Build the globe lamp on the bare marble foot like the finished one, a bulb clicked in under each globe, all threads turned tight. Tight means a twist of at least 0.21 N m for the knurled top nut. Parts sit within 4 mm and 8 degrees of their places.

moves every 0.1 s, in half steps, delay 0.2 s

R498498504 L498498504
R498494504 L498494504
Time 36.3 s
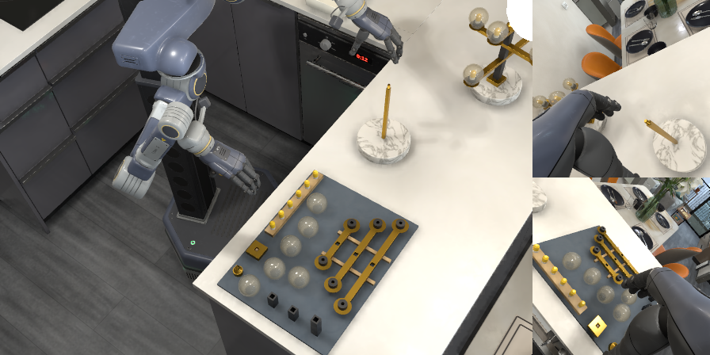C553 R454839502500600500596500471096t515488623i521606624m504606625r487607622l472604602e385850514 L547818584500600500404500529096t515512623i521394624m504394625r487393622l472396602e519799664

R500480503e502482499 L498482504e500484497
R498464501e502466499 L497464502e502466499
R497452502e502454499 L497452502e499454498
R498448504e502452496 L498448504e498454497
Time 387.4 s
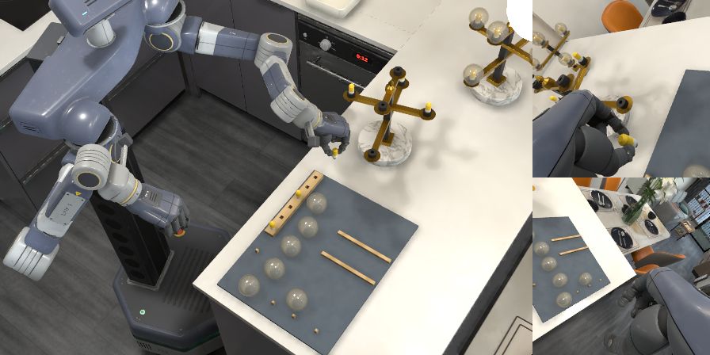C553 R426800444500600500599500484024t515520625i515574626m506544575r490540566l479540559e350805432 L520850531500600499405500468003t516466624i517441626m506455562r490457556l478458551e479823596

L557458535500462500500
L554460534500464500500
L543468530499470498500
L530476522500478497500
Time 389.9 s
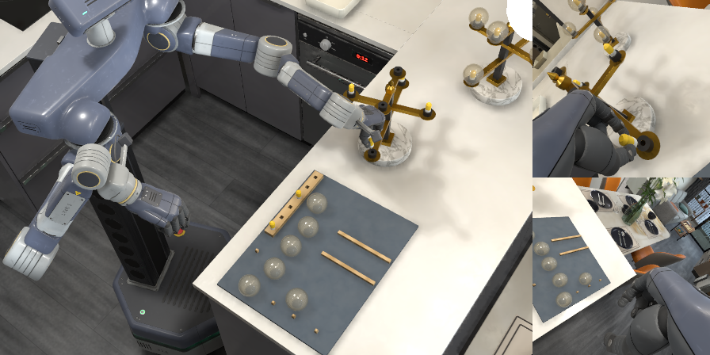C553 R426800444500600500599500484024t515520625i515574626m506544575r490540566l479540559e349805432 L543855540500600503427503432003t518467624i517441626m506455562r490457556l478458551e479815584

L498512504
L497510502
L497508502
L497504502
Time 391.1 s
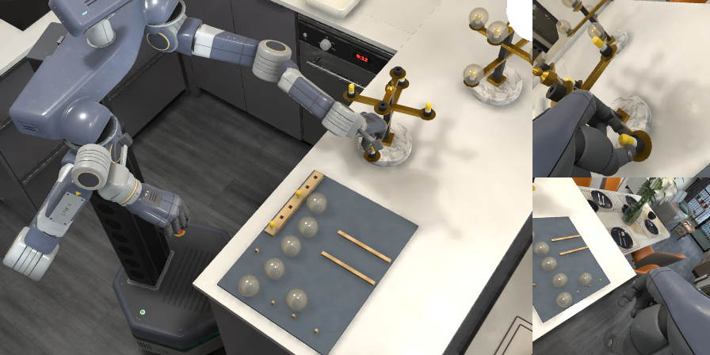C553 R426800444500600500599500484024t515520625i515574626m506544575r490540566l479540559e349805432 L544861540501600504427503432004t517467624i517441626m506455562r490457556l478458551e478818584

Lt500504500i500496500
Lt499507500i499492499m500501505r500502503l500502504
Lt499504500i499494499m500501506r500501503l500501503
Lt499502500m500500506r500502506l501502505
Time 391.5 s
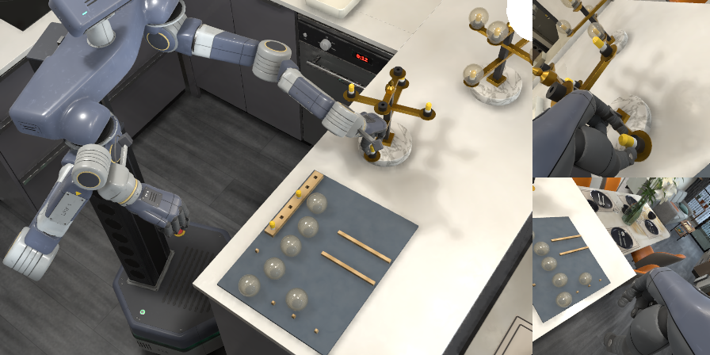C553 R426800444500600500599500484024t515520625i515574626m506544575r490540566l479540559e349805432 L544861540501600504427503432011t517471624i517436626m506455563r490457556l478458551e478818584

Li499499500m500500506r500501504l501500503
Lm500500502l500500503
Lm500500502r500500502l500500502
L497496502m500500502r500500502
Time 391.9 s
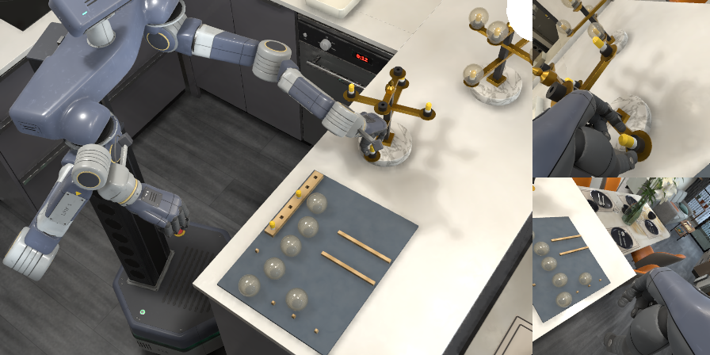C553 R426800444500600500599500484024t515520625i515574626m506544575r490540566l479540559e349805432 L544861540501600504427503432016t516475624i516431625m506456571r490459562l479460556e478818584

L497482502i500501500r500500502l500500501
L497468502m500500502r500500502l500500501
L492466496
L483476488m500500501r500501501
L479490483
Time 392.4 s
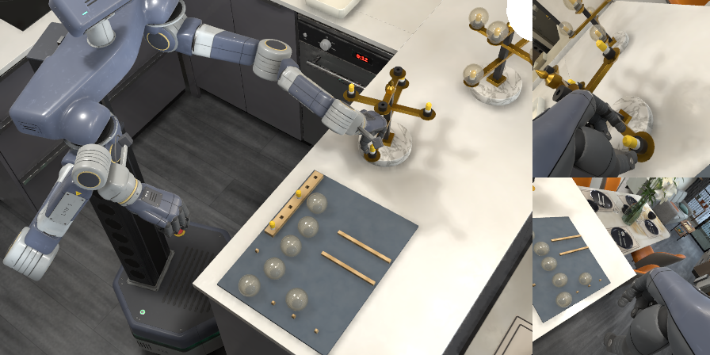C553 R426800444500600500599500484024t515520625i515574626m506544575r490540566l479540559e349805432 L544858540501600504427503432016t516475624i515431626m506456573r490459565l478460558e478816584

L483500485l501501501
L490504493
hold
hold
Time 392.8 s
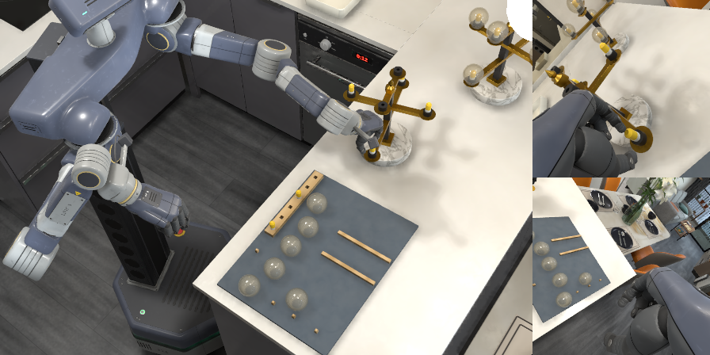C553 R426800443500600500599500484024t515520625i515574626m506544575r490540566l479540559e349805432 L541855536501600504427503432016t516475624i515432626m506456574r490460566l479461559e478816581

hold
hold
hold
L497504502
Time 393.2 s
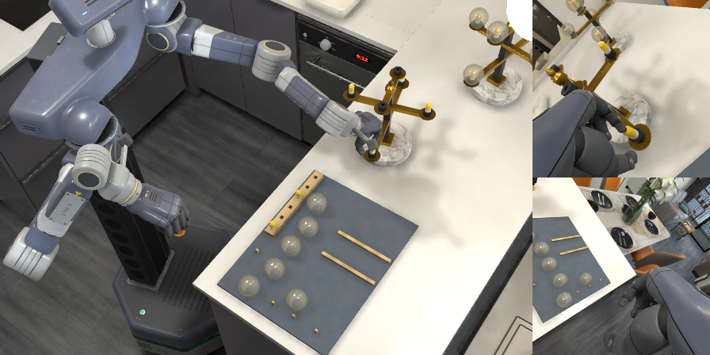C553 R426800444500600500599500484024t515520625i515574626m506544575r490540566l479540559e350805432 L541855536501600504427503432016t516475624i515432626m506456574r490460566l479461560e478816581

L497510502
L497514502
L498520504
L498526504
L497530502i499500500
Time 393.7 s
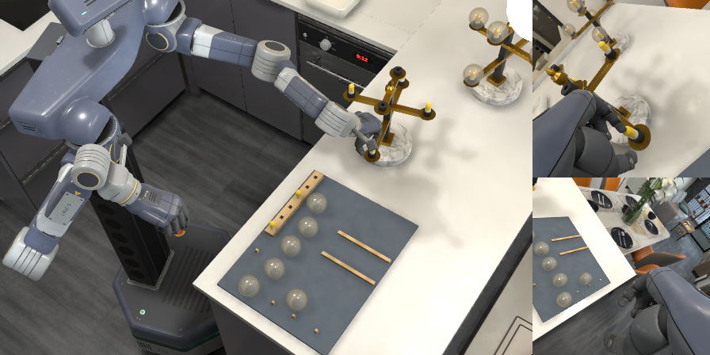C553 R426800444500600500599500484024t515520625i515574626m506544575r490540566l479540559e350805432 L541856536502600504427504432016t516475624i515432625m506456574r490460566l479461560e478816581

L497534502
L497536502
L495538504i500499501
L495540504
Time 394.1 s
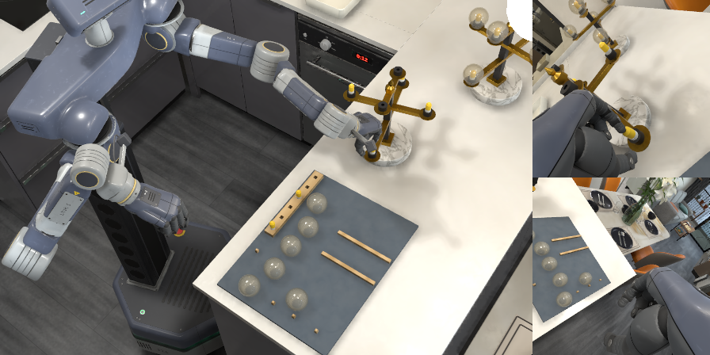C553 R425800444500600500599500484024t515520625i515574626m506544575r490540566l479540559e350805432 L541856536504600505427506432015t516475624i515433624m506456574r490460566l479461560e477817581

Li500498502
Li500497502
hold
Li499494503
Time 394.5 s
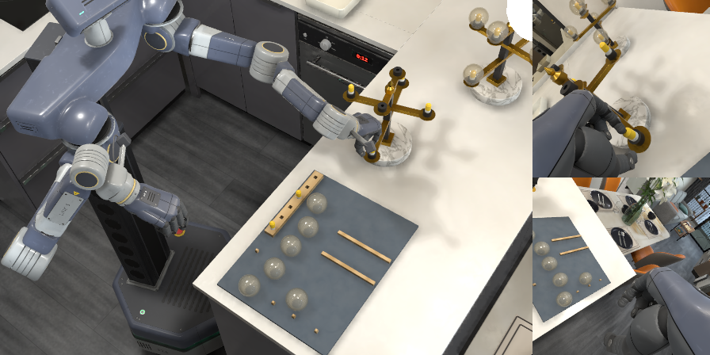C553 R425800444500600500599500484024t515520625i515574626m506544575r490540566l479540559e350805432 L541857536505600505427507432014t516475624i515434624m506456574r490460566l479461560e477817581

L495532504
L495508504i499492503
L495480504497500510500
L489458499498506507500
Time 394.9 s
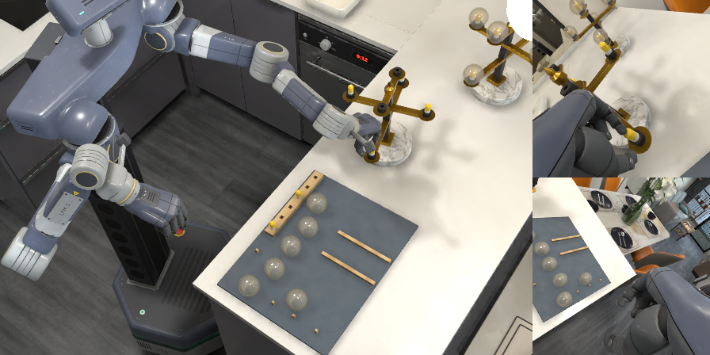C553 R425800444500600500599500484024t515520625i515574626m506544575r490540566l479540559e350805432 L541856536505600505427507432014t516475625i515435625m506456574r490460566l479461560e477817581

L473444491497514502500i500501499
L450468481498524501500i500503498
L436502473498532501500
L434524470498534501500i500501499e498530524
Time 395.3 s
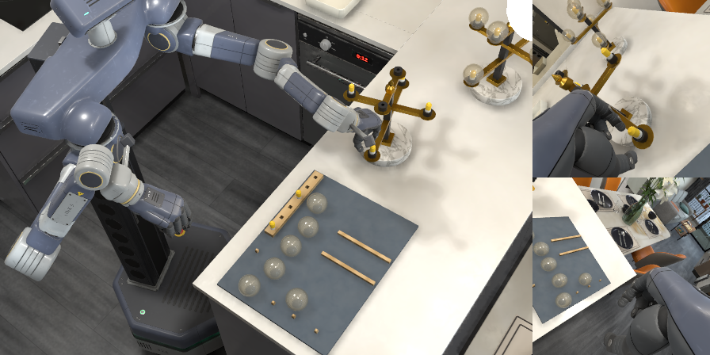C553 R427800443499600500599501484024t515520625i515574626m506544575r490540566l479540559e350805432 L539849534501600504423503436017t516475624i515429627m506456574r490460566l479461560e478815583

L437532468500536503500
L437534468500536503500
L437532468498536501500
L436528469498536501500
